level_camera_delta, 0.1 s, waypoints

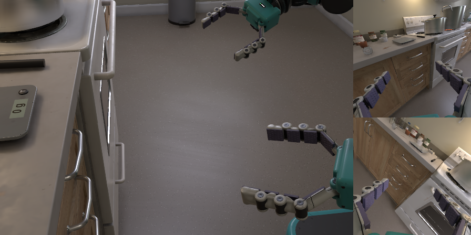R 100 394 864, -81 34 -48, -58 -33 74, 116. L 112 369 406, -87 22 43, 42 -10 90, 116. Camera 1322, 0 58 81, 100 0 0

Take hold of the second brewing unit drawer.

R500522500 L500522500
